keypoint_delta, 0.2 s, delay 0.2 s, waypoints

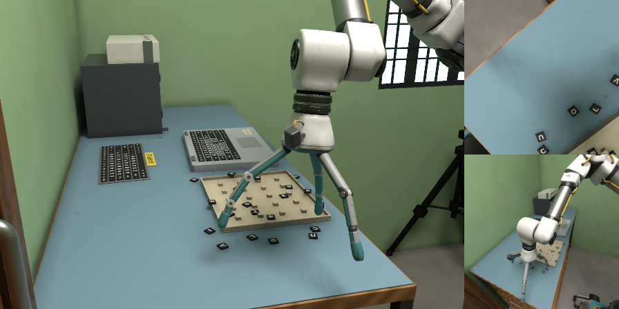R 106 366 651, -9 98 -17, -56 10 83, 175, tips 0 -124 183, 107 62 182, -107 62 182. Base. Camera 415, 0 33 95, 100 0 0

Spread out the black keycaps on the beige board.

R502500502t500500500i500500500m499501500 B500500500
